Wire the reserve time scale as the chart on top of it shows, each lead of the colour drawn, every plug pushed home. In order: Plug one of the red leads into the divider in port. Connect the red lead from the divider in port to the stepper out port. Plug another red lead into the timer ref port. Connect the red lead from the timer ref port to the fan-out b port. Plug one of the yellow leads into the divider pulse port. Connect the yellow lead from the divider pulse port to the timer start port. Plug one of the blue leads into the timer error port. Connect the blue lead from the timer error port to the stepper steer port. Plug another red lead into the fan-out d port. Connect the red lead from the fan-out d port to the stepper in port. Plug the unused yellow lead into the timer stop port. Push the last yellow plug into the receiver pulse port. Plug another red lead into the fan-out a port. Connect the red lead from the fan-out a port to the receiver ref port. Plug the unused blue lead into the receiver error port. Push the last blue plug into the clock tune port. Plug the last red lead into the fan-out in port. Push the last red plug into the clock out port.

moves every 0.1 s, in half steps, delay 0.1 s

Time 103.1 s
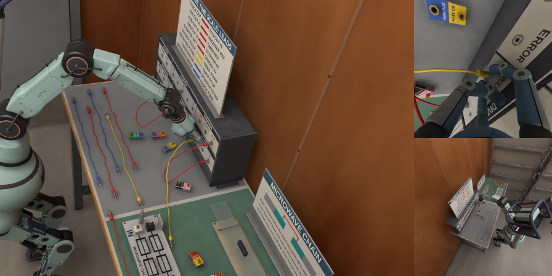C543 R536826593544588518581452534033t500528602i520510645m480510646e430736581

Ri499500501
Rt500500501
R500498500
R494484497t500500502
R489466494t500500501
R479444490500498497500
R472426486501498493500
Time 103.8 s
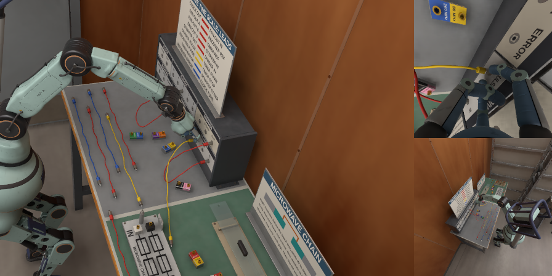C543 R535823593544588518581452534031t500529602i518510647m481510646e428734581

R467414479501498490500
R467410471500498489500
R475422448498504487500
R482438424498508490500
R489454408497510494500
